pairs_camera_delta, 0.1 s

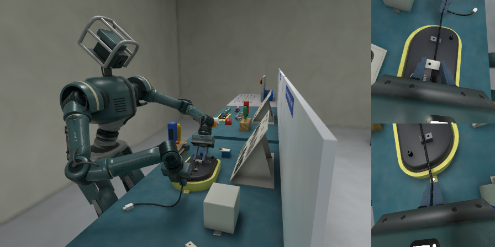R -11 240 907, 22 69 69, 93 6 -36, 4. L 67 172 1084, -22 88 -42, -93 -6 36, 34. Base. Camera 524, -4 -97 -25

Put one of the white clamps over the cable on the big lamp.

R: position x=-1 y=+1 z=-2 rotation rx=-0.4 ry=+0.0 rz=+0.1 grip=-4 | L: position x=-1 y=+2 z=-2 rotation rx=+4.0 ry=+0.3 rz=-1.8 grip=-3 | base forward=+0 left=+0 turn_left=+0.0
